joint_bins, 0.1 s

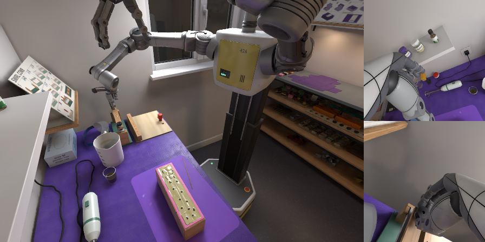R joints 74 71 -92 76 -108 89 -49, 599 -527 147, 1 1 -100, -29 -96 -1, 20, tips 16 32 134, 26 69 135, 7 69 134, -11 45 61. L joints 111 39 -63 89 79 -97 73, 675 -6 606, 0 0 -100, -100 0 0, 104, tips 9 10 133, 25 -112 135, 6 -113 135, -11 -113 131. Torso joints 885. Base. Camera 893 461 687, -54 -61 -58, -74 67 -1

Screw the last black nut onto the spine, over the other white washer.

125 121 132 105 145 142 150 13 128 128 128 128 128 128 128 128 128 128 128 128 128 128 128 128 128 128 128 255 128 128 128 128 128 128 128 128 128 128 128 128 127 128 128 128
